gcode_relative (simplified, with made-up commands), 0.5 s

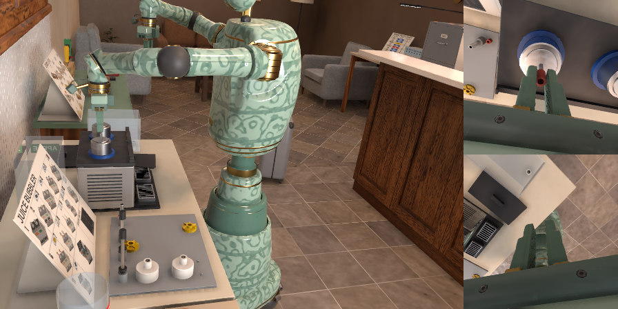R 360 -383 430, 0 1 -100, -57 -82 0, 14. L 556 132 277, 0 0 -100, 2 -100 0, 12. Base. Camera 528 1486 762, -28 -88 -38, -96 26 10

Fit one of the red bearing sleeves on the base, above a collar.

T2 G91 G1 X-2.1 Y-1.2 Z-12.5 A0.0 B0.0 C-0.5 S0.0
